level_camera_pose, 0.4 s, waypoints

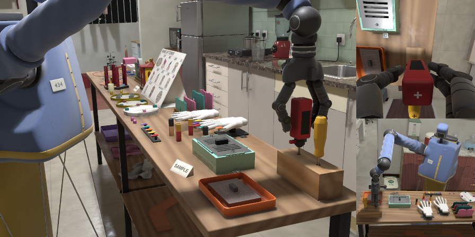R 318 290 1020, 0 100 0, 96 0 29, 56, tips 0 -40 177, 15 39 178, -15 38 178. Base. Camera 1300, -1 25 97, 100 4 0
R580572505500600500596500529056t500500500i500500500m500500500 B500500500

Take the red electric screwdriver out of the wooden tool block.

R580572505499600501595500532043t500507500i500494500m500494500
